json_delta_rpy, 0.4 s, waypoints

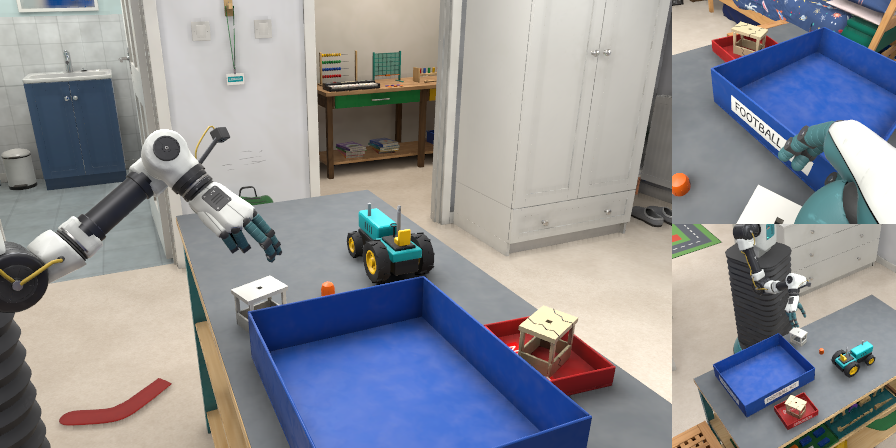R 507 -353 155, 44 2 -90, 4 -100 0, 80, tips 15 -1 124, 24 94 125, 6 94 125, -10 40 66, -22 39 60. Base. Camera -26 -1138 561, 63 68 -37, 73 -69 -2

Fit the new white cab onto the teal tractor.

{"arm": {"position": {"x": -0.5, "y": 0.0, "z": 0.3}, "rotation": {"roll": 0.0, "pitch": 0.1, "yaw": -0.1}, "thumb": {"thumb_x": 0.1, "thumb_y": 0.1, "thumb_z": 0.0}, "index": {"index_x": 0.0, "index_y": 0.1, "index_z": 0.0}, "middle": {"middle_x": 0.0, "middle_y": 0.1, "middle_z": 0.0}, "ring": {"ring_x": 0.0, "ring_y": -0.1, "ring_z": 0.0}, "little": {"little_x": 0.2, "little_y": 0.0, "little_z": 0.1}}, "base": {"forward": -17.4, "left": 34.0, "turn_left": -4.3}}
